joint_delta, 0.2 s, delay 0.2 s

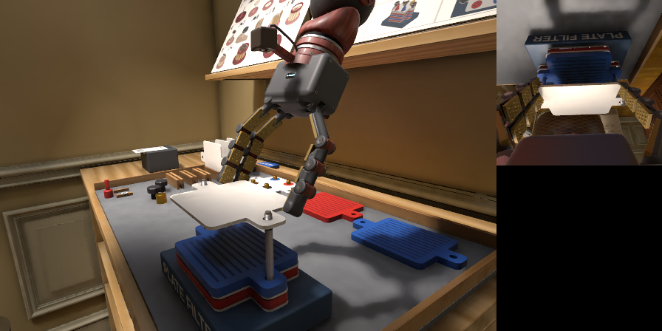R joints -3 39 39 73 -4 60 -3, 496 11 133, -52 -9 -85, 16 -99 1, 119. Torso joints 426. Camera 350 -313 252, 38 90 -23, 92 -39 -4

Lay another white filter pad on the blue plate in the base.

R500509501494500494500496
